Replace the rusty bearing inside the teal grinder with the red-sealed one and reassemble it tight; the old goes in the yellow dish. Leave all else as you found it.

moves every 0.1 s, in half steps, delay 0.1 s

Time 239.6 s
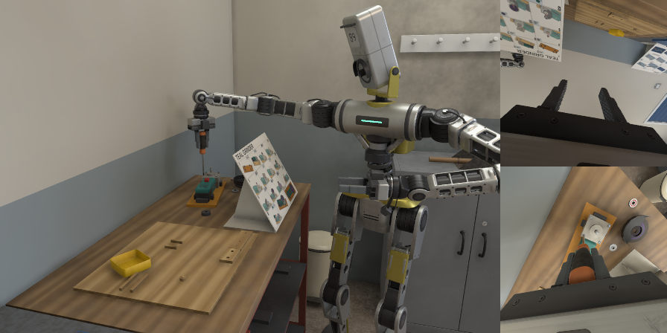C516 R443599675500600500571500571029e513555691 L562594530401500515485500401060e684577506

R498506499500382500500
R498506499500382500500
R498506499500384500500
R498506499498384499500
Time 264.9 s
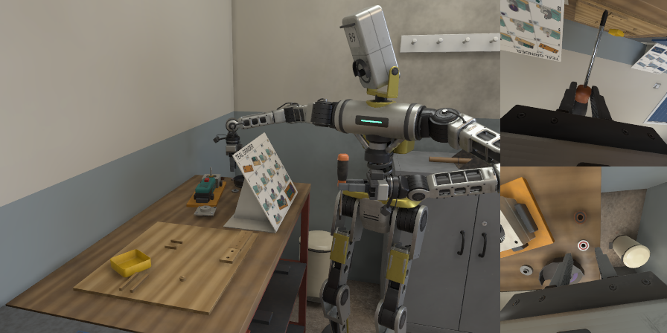C516 R475637712501600500513500599045e545569711 L561594530401500515485500401026e684577506

R500550500499500502500e496520495
R500544500e496522495
R500532500
R500516500
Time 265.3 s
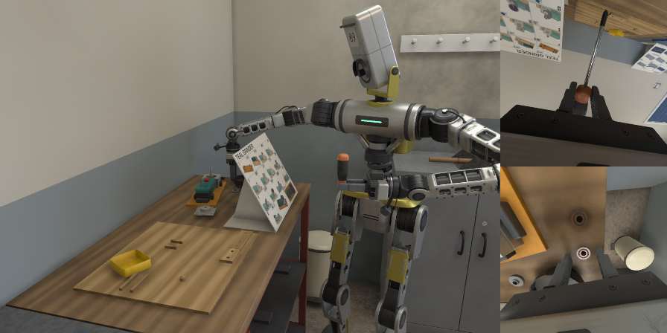C516 R475647712500600499513500599045e544572710 L561594530401500515485500401026e684577506

hold
hold
R500498500500500500460
R500500500500500500460
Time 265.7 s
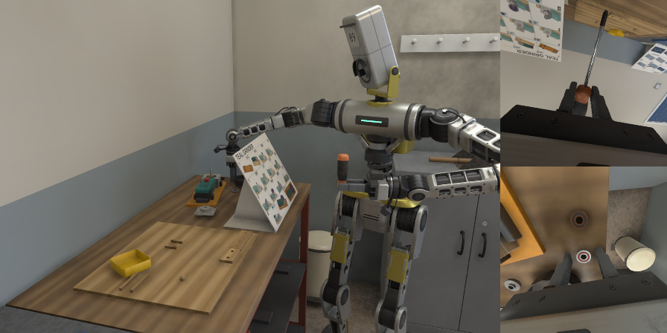C516 R474648712500600500513500599043e544572710 L561594530401500515485500401026e684577506

R500500500500500500460
R500500500500500500490
R500498500500500500490
R500484500500500500490
R502464501
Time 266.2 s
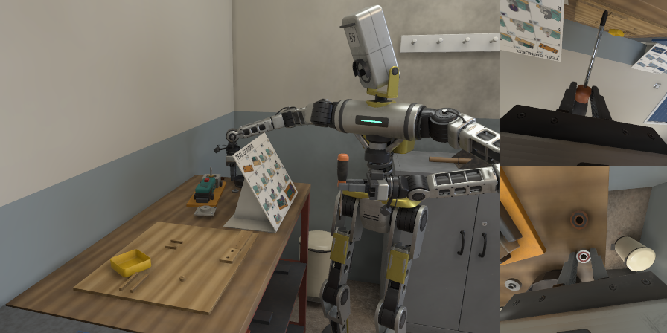C516 R474647712500600500513500599025e544572710 L561594530401500515485500401026e684577506

R502438501
R498416499e507476507
R489404488500496500500e498476503
R480404475500486500500e487478498
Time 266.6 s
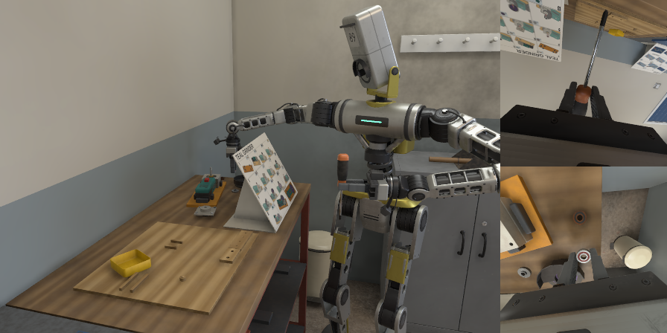C516 R474632712500600500513500599025e546567712 L561594530401500515485500401026e684577506

R471428464501452498500e469478492
R465460458501420498500e463486487
R459484449498404499500e456492483
R455492444498402499500e454494479
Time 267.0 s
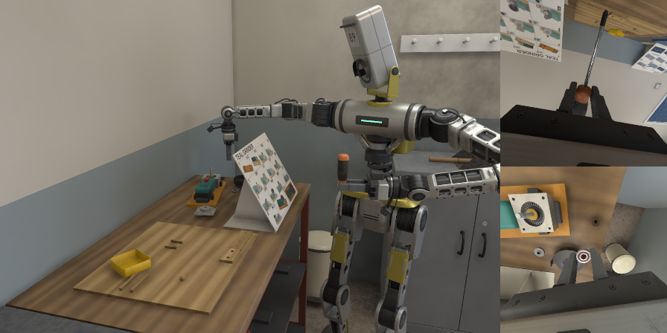C516 R469620705500600500479500598025e541564710 L561594530401500515485500401026e684577506

R452496438500402500500e445496474
R451500437499402502500
R450500438499402502500
R455502442500408500500
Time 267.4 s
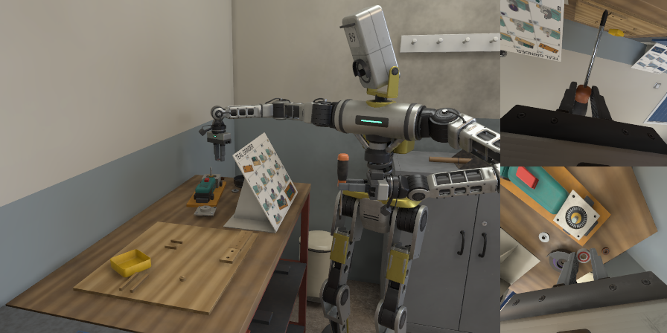C516 R459619692501600499419501559025e530562705 L561594530401500515485500401026e684577506

R466512454500430500500
R478520471499456502500
R490514489499478502500
R497504498
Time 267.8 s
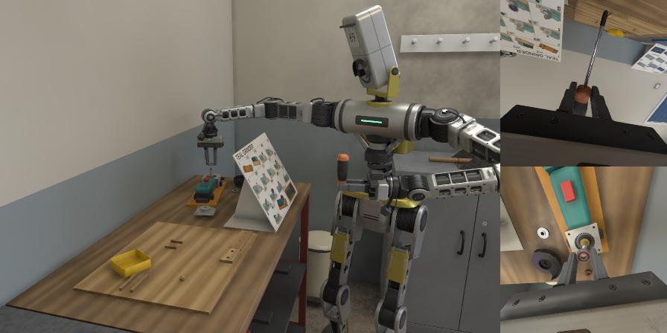C516 R451621682501600500400501510025e521560699 L561594530401500515485501401026e684577506

hold
R500500500
hold
R500502500
R500504500
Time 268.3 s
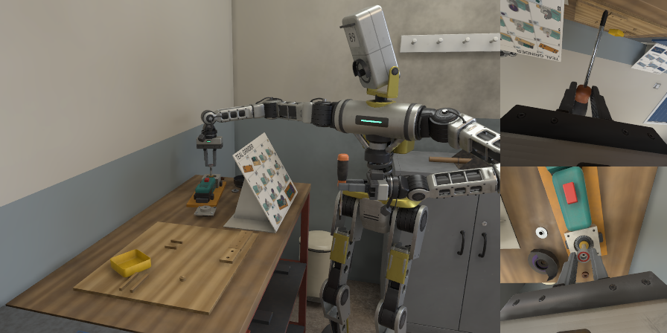C516 R451622682500600500400500507025e521560699 L561594530401500515485500401026e684577506

R500506500
R500510500
R500512500
R500512500
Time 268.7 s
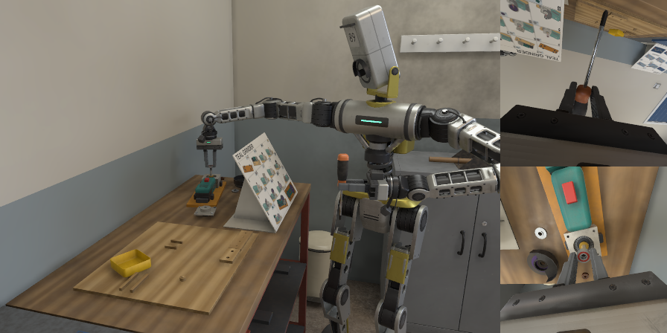C516 R451623682500600500400500507025e520560699 L561594530401500515485500401026e684577506

R500512500
R500510500e497506498
R500510500e498508499
R500512500
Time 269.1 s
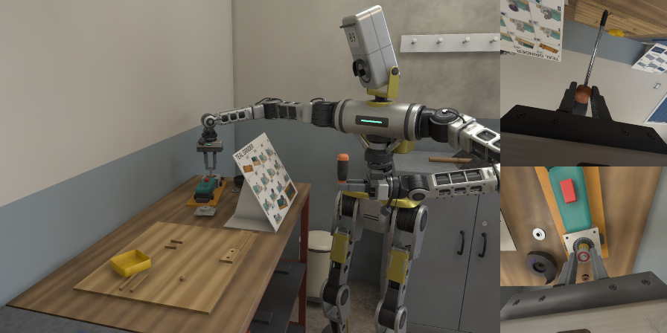C516 R451626682501600500400501507025e520561698 L561594530401500515485500401026e684577506

R500512500
R500500500
hold
hold
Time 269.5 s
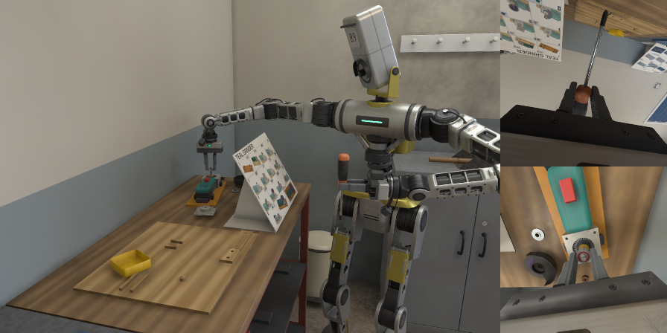C516 R451626682500600500400500507025e520561698 L561594530401500515485500401026e684577506

hold
L500500500
hold
R500500500500496500500
R498502499500482500500
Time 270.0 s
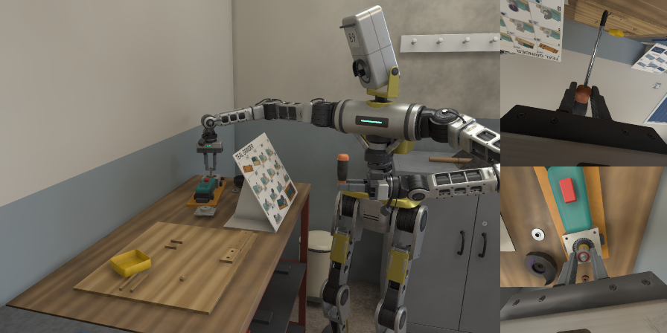C516 R451626682500600500400500507025e520561698 L561594530401500515485500401026e684577506

R498506499501472498500
hold
R501502498500504500500
R501500498499536502500
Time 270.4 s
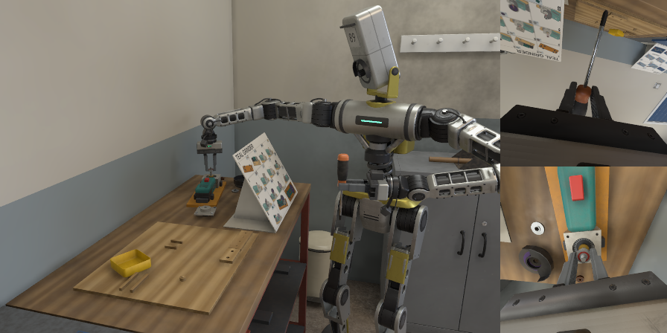C516 R451627682501600500400501493025e519561698 L561594530401500515485500401026e684577506

R502500501499552502500
R501500503500536500500
R499500502500504500500
R497500501500464500500
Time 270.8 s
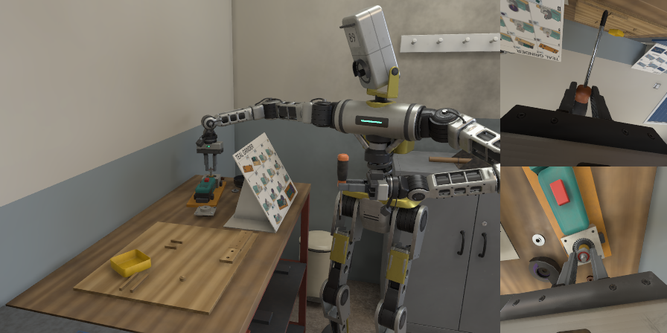C516 R451627682501600500402501520025e520561698 L561594530401500515485500401026e684577506

R498500499500450500500
R498500499502482501500e498504499
R500500500502514501500
R500500500500516500500
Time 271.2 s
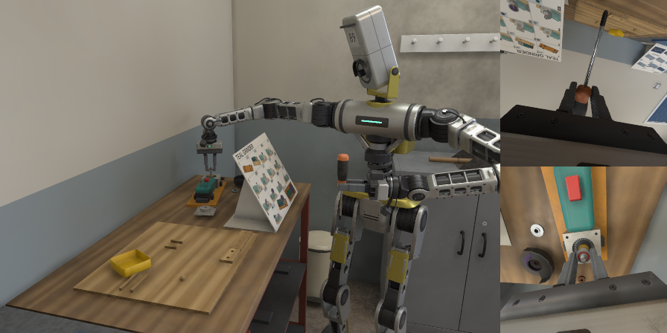C516 R451627682501600500400501499025e520561698 L561594530401500515485500401026e684577506

hold
R500500500500502500500
hold
hold
